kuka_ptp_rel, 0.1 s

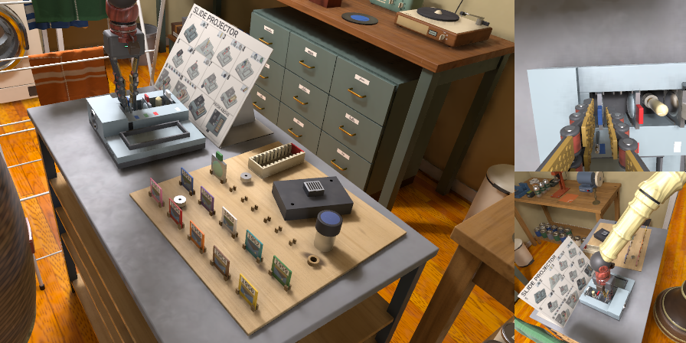R joints -48 50 28 63 1 39 -47, 497 521 101, -1 0 -100, 100 7 -1, 16. Torso joints 396. Base. Camera 226 -590 671, 44 69 -58, 87 -48 10

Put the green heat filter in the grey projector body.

PTP_REL {A1 0.22, A2 -1.58, A3 0.04, A4 1.06, A5 -0.01, A6 0.47, A7 -0.21}
